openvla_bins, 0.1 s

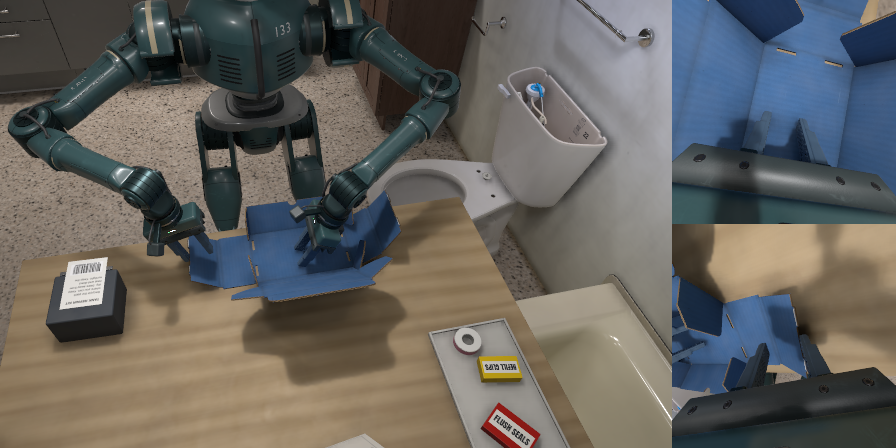R -298 58 1081, 25 59 77, -95 32 6, 44. L -77 67 1138, -49 65 59, -22 -74 64, 36. Base. Camera 924, 4 -65 -75

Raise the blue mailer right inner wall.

132 125 127 128 128 128 93 128 128 128 128 128 128 83 128 128 128
